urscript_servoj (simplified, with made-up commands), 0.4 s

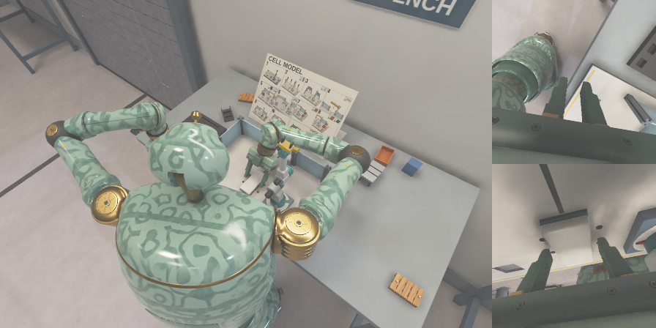R joints 97 35 -94 106 -93 94 -112, 395 -79 23, -48 27 -83, -50 -87 0, 66. L joints 119 58 -85 137 150 -119 16, 363 215 156, 0 0 -100, 96 -26 0, 20. Torso joints 215. Base. Camera -138 -205 909, 55 16 -82, 18 -98 -7
right: servoj([1.6864, 0.6115, -1.6472, 1.8440, -1.6167, 1.6366, -1.9602])
right: rq_move(103)
left: servoj([2.0761, 1.0130, -1.4751, 2.3891, 2.6107, -2.0807, 0.2715])
left: rq_move(208)
set_torso([0.215])
set_base([0.000, 0.000, 0.0000])

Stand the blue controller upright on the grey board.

right: servoj([1.7806, 0.6218, -1.5922, 1.8688, -1.5603, 1.7273, -1.9490])
set_base([0.000, 0.000, 0.0003])
